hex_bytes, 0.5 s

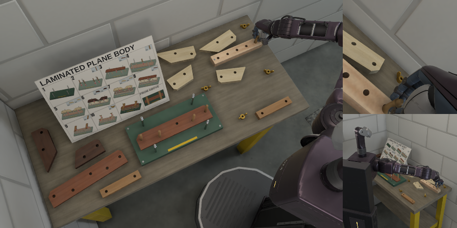R 374 1117 764, 0 100 0, -43 0 90, 8, tips 13 27 104, 21 47 105, 6 48 105, -8 34 52, -18 33 47. Base. Camera 1177, 1 94 35, 100 -1 0

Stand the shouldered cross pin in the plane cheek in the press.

84A7D86E18018037C8FFF80A80D7FD80080080080080080080180A7DF7FD80E7E6800800800
